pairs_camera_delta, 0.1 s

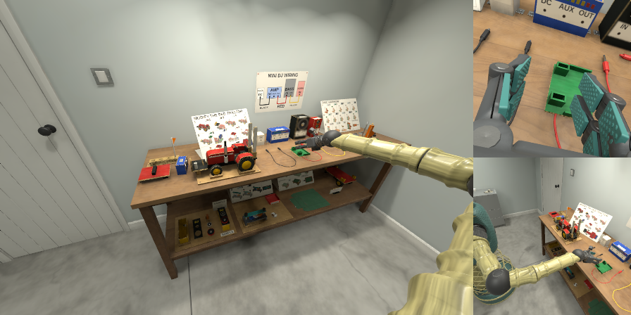R 421 -82 1010, -24 5 97, 96 -14 25, 60. Base. Head -19 30. Camera 549, 0 -86 -51

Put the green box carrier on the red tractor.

position x=+15 y=-4 z=+19 rotation rx=-0.1 ry=+0.3 rz=+0.4 | base forward=+0 left=+0 turn_left=+0.0 | head pan=+0.1 tilt=+0.0
